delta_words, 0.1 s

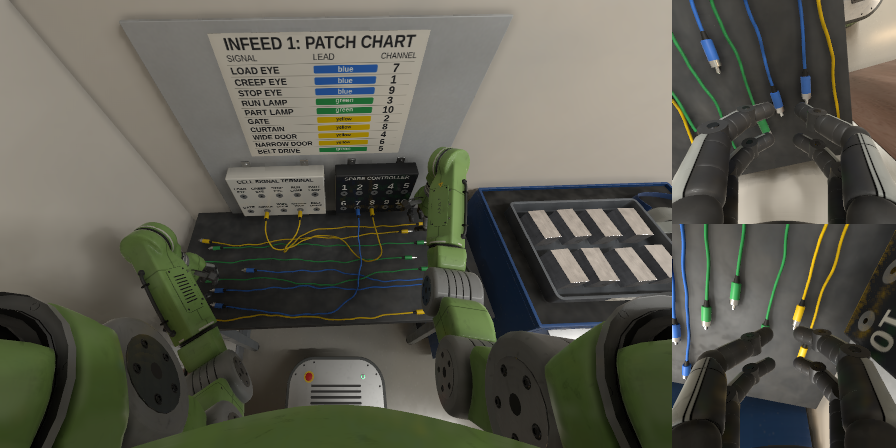R 271 695 452, 0 100 -1, -32 0 95, 20, tips 18 -18 147, 18 18 146, -18 18 147, -18 -18 146. L -375 712 245, 1 100 0, -26 1 -97, 19, tips 19 18 147, 18 -18 146, -18 -18 147, -18 18 147. Base. Head 0 57. Camera 789, 0 84 54, 100 0 0

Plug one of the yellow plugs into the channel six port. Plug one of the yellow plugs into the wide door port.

R right 19 down 16 away 14 cw 11 open 1t500500500i500501500m500501500r500499500 L left 28 down 15 near 42 tipnear 1 ccw 10 close 1t500501500i500499500m500500500r500501501
